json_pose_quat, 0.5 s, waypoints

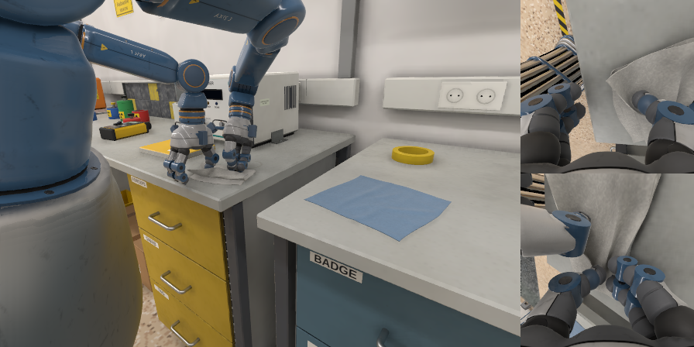R 501 -303 907, -37 17 -91, 83 -39 -41, 0, tips 0 -13 114, 15 10 117, -15 9 117. L 457 -205 908, -8 7 -99, 70 -71 -10, 60, tips 0 42 116, 16 -40 117, -15 -40 118. Camera -198 -318 1135, 93 -7 -35, -9 -100 -4
{"right": {"position": [0.501, -0.303, 0.907], "rotation": [0.177, -0.826, -0.524, 0.113], "gripper": 0.000, "thumb": [0.000, -0.013, 0.114], "index": [0.015, 0.010, 0.117], "middle": [-0.015, 0.009, 0.117]}, "left": {"position": [0.457, -0.205, 0.908], "rotation": [0.047, -0.924, -0.380, 0.021], "gripper": 0.060, "thumb": [0.000, 0.042, 0.116], "index": [0.016, -0.040, 0.117], "middle": [-0.015, -0.040, 0.118]}}

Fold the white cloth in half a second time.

{"right": {"position": [0.501, -0.303, 0.903], "gripper": 0.002, "thumb": [0.000, -0.014, 0.116], "index": [0.015, 0.010, 0.118], "middle": [-0.015, 0.011, 0.119]}, "left": {"position": [0.457, -0.204, 0.909], "rotation": [0.048, -0.924, -0.380, 0.022], "thumb": [0.000, 0.041, 0.116], "middle": [-0.015, -0.040, 0.117]}}
